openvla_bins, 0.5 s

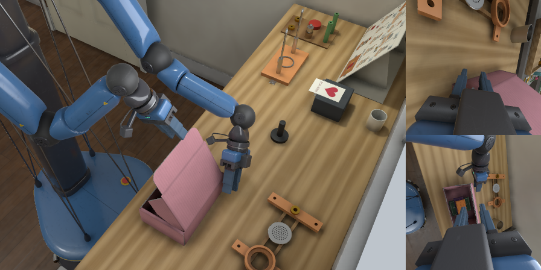R -70 -6 1091, 52 54 66, 75 8 -66, 30. L 84 162 1255, -15 97 21, -55 9 -83, 30. Base. Camera 1146, 1 -62 -79

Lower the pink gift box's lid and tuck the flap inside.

133 132 131 128 127 128 81 128 128 128 128 128 129 81 128 128 128
